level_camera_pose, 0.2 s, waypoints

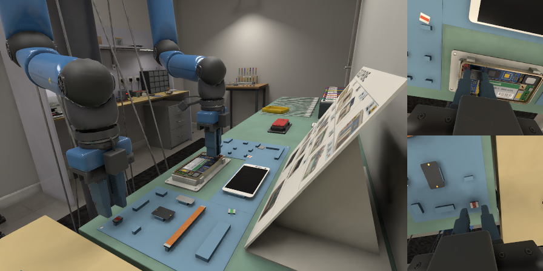R -183 242 354, 0 100 0, -50 0 -86, 23. L 19 238 596, 0 100 0, -50 0 -87, 18. Base. Camera 282, -1 30 95, 100 4 0
R454561338500600500450500414023 L505560399500600500450500413018 B500500500

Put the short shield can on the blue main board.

R454561339 L505562399500600500450500413013
